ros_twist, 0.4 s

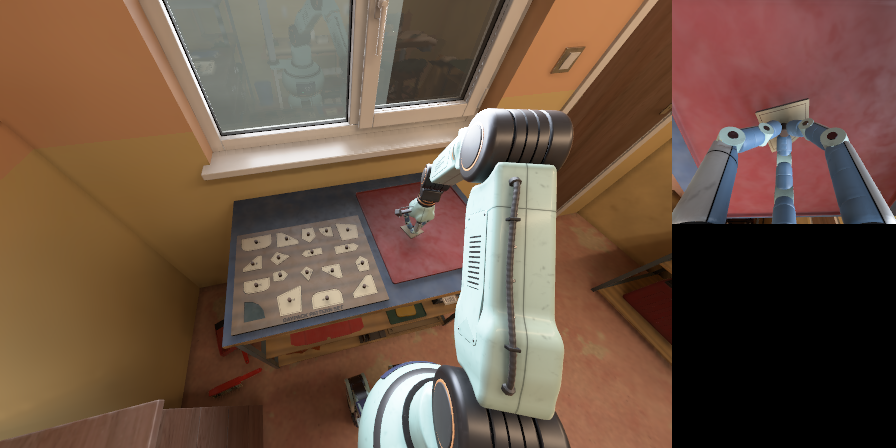R 492 -213 68, 2 -1 -100, 88 -48 2, 7, tips 0 -12 146, 10 6 146, -9 5 146. Base. Head -13 52. Camera 45 194 754, 61 -14 -78, -22 -98 0

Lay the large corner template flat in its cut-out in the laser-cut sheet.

twist: {linear: {x: -0.073, y: 0.271, z: 0.000}, angular: {x: -0.01, y: 0.00, z: -0.14}}
gripper: {position: 0.000}
thumb: {thumb_x: 0.000, thumb_y: 0.000, thumb_z: 0.000}
index: {index_x: 0.000, index_y: 0.000, index_z: 0.000}
middle: {middle_x: 0.000, middle_y: 0.000, middle_z: 0.000}
cmd_vel: {linear: {x: 0.000, y: 0.000}, angular: {z: 0.000}}
head: {pan: 0.00, tilt: 0.00}
